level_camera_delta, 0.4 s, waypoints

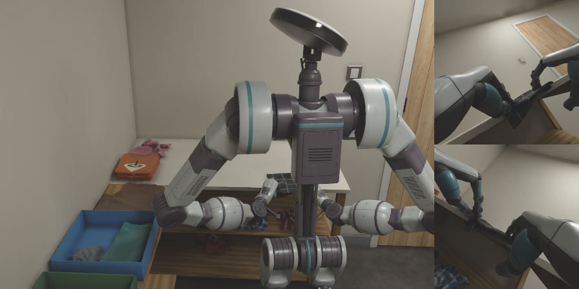R 426 1038 1731, -28 57 78, -19 -82 53, 75, tips 21 10 154, 30 106 155, 6 105 154. L 288 1002 1723, 37 47 80, -19 88 -43, 0, tips 20 -48 154, 30 -63 155, 5 -61 154. Base. Camera 1815, 0 41 91, 100 0 0

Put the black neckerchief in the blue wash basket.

R501502500499500500497t500501500i500497499m500497500 L499497491500500500501t506464484i498524489m501510494 B500500500
